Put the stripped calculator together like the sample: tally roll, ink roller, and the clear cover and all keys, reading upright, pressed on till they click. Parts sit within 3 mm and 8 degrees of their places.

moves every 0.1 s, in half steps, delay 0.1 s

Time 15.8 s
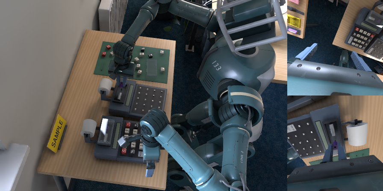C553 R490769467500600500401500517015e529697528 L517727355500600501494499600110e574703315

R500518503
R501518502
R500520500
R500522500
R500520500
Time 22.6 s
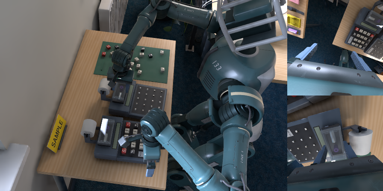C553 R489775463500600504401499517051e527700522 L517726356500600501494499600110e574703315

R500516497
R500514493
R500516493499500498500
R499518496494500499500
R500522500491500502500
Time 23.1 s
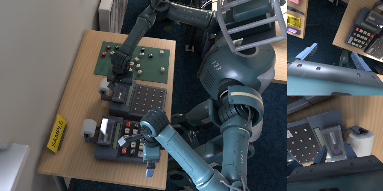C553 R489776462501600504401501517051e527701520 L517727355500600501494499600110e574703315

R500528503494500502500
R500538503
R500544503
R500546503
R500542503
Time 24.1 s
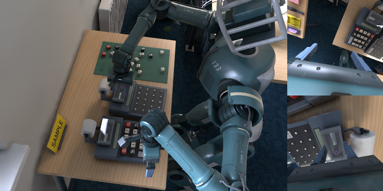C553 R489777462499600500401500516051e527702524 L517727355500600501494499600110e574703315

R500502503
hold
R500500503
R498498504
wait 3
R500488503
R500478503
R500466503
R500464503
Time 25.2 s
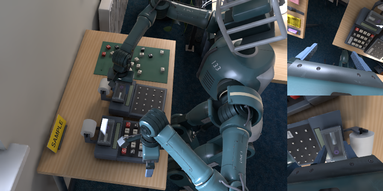C553 R489775462499600500401500517051e528701524 L517727355500600501494499600110e573703315

R500484500
R500496500
hold
hold
R500516503504500499500
R501532504509500498500
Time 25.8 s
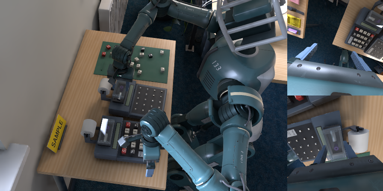C553 R489771462500600500401500517051e528699524 L517727355500600501494499600110e574703315

R501532502
R500520500504500499500
R501516502
R501518502
R500516497
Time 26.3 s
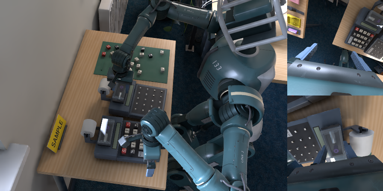C553 R489776463500600504401500517051e527701522 L517727356500600501494499600110e574703315

R501516494502500499500
R500518493497500500500
R501522494493500500500
R501530494
R501538494493500500500
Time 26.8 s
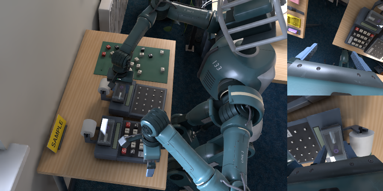C553 R489776463500600504401500517051e527702522 L518727355500600501494499600110e574703315

R500552497
R500564497
R502554499
R503548500500500500490
R503530500500500500490
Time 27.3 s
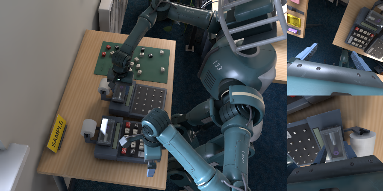C553 R489778462500600500401500516051e527703523 L518726355499600501494499600110e574703315

R503510500500500500490e501492502
R503506500
hold
hold
hold
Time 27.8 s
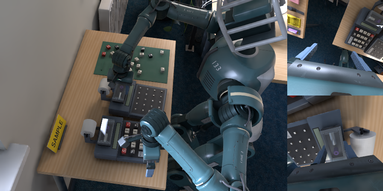C553 R489778462499600500401499517051e527702523 L517727355500600501494499600110e573704315

hold
hold
R501504502
R501502502
hold
hold
R500502500
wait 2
R500492500
R500482500
R500474500
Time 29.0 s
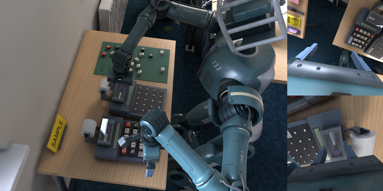C553 R489777462500600500401500516051e527701523 L517727355500600501494499600110e574703315

R500474500
R500484500
R500494500
hold
hold
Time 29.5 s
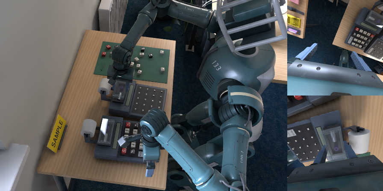C553 R489772462500600500401500516051e528699524 L517727355500600501494499600110e574703315

R500504500504502499500
R501508502507502500500
R501510502507500500500
R500512500504500499500
R500512500
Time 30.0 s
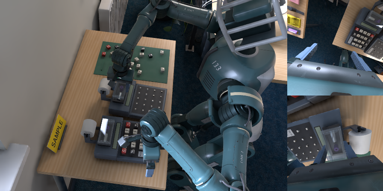C553 R489774463500600505401500517051e527699522 L517727355500600501494499600110e574703315

R500508500
R499504496
R498502494
R499502496496500501500
R502504499493500500500
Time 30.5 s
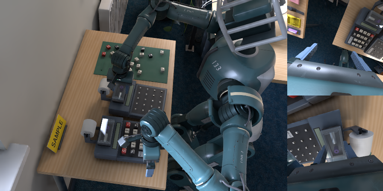C553 R489775462501600505402500517051e527700520 L517727355500600501494499600110e574703315

R501512502493500500500
R500520500496500501500
R500530500
R501536502
R501540502
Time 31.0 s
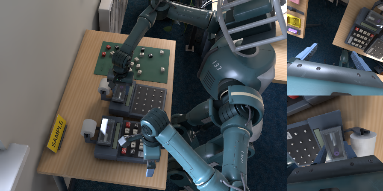C553 R489778462500600499401500517051e527702523 L518726356499600501494499600110e573703315

R501534502
R501512502
R501490502
R501486502
R501488502500500500500
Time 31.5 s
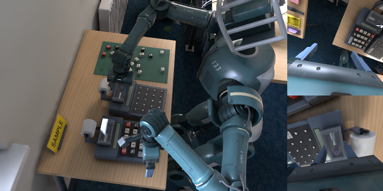C553 R489777462500600500402500517051e527702523 L517727355500600501494499600110e574704315

hold
hold
R500498500
R500496500
hold
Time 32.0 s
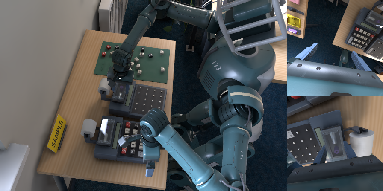C553 R489776462500600500401500517051e527701523 L517727355500600501494499600110e573703315

R498498501
hold
hold
hold
R500490500
R502480499
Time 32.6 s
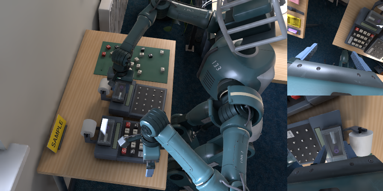C553 R489775462500600500401500517051e528701524 L517727355500600501494499600110e574703315

R502474499
R500476500
R498484501
hold
hold
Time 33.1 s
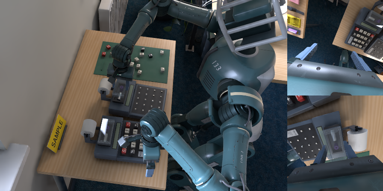C553 R489770462500600500401500517051e528698524 L517727355500600501494499600110e574703315

hold
R500520497
R502538499
R500536500
R500520500503500500500
R500510500
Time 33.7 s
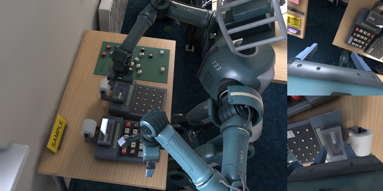C553 R489775462500600500401500517051e527701523 L517727355500600501494499600110e574703315

R500506500
R500504497
R500502493
R500502493496500501500
R500504497491500502500
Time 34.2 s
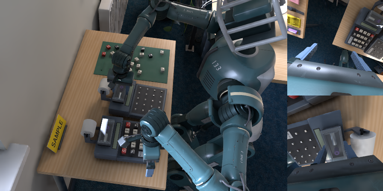C553 R489777462500600501401500517051e527702522 L517727355500600501494499600110e574703315

R500504497491500502500
R500504497496500501510
R499504498497500500509
hold
hold
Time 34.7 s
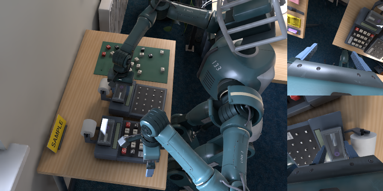C553 R489778461500600496401500517060e528703524 L517727355500600501494499600110e574703315

R501498502
R502492503504500499500
R501486504507500500500
R500490503506500501500
hold
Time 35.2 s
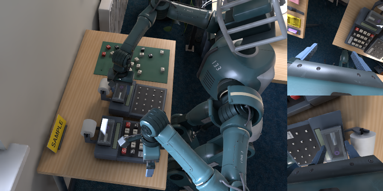C553 R489776462500600499401500517060e528702524 L517727355500600501494499600110e574703315

hold
hold
R500500500500498500500
R498500501500498500483
hold
hold
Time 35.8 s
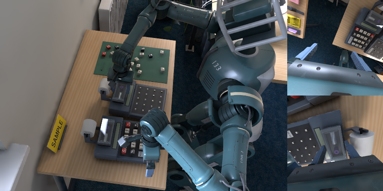C553 R489776462500600500401500516056e527702524 L517727355500600501494499600110e574703315

hold
R500502500
R500508500
R500516500
R500526500
R500536500
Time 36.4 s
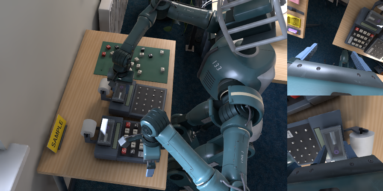C553 R489776462499600500401499516051e527702524 L517726355500600501494499600110e574703315

R500536500
R500532500
R500514500
R500498500
R500494500
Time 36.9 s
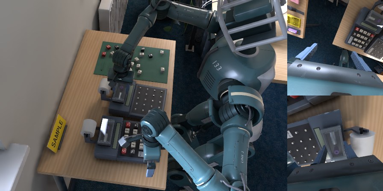C553 R489777462499600500401499517051e527702524 L517727355500600501494499600110e574703315

hold
hold
hold
R500500500500500500500
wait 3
R500500500500500500510
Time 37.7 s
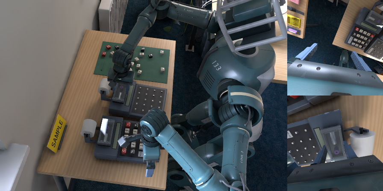C553 R489777462499600500401499517051e528702524 L517727355500600501494499600110e573703315

R500500500500500500509
hold
hold
R500500500
R501480502
R501454502502500499466
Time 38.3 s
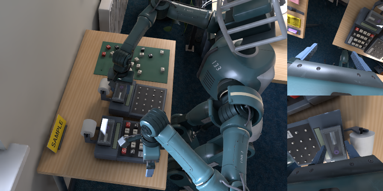C553 R489776462499600500401499517060e528702524 L517727355500600501494499600110e574703315

R498426507502506499500
R495410516499516498500
R485430554500536500500
R477468595500558500500
R472500616500574500500
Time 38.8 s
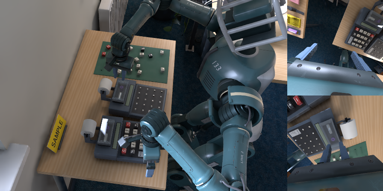C553 R487758470499600500406499535026e530693529 L517727355500600501494499600110e574703315

R471516617500582500500
R471524612500586500500
R472528606500586500500e521508542
R474528602500586500500e522504536
R476526601502586499500
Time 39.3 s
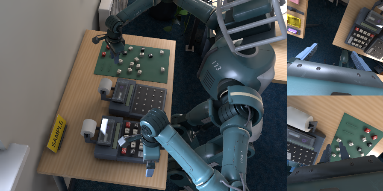C553 R479763501500600500458500591026e537695545 L517727355500600501494499600110e574703315

R476528601503586500500
R474532602501586502500
R474534605501586502500
R472538609500586500500
R472544606501578502500
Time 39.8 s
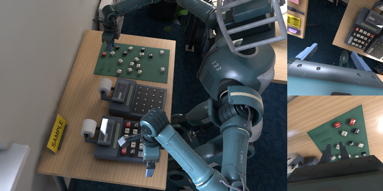C553 R472771528500600500538500593026e541699552 L517727355500600501494499600110e573704315

R476548601501568502500
R483546573501550502500
R490540543501530502500
R493526518503514500500
hold
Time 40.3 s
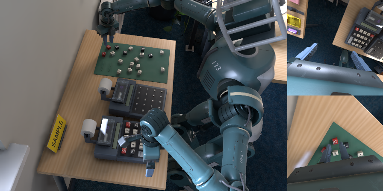C553 R467783548500600500577500564026e540708551 L517727355500600501494499600110e573704315

R500500500
hold
R500500500
R498510501
R500520503
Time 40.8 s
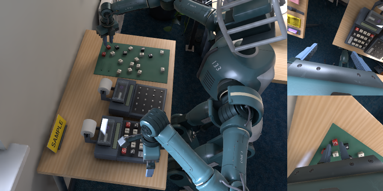C553 R467784548500600500577500564026e540709550 L517727355500600501494499600110e573704315

R501526502
R500528500
R500524500
R500516500500500500483
R500508500
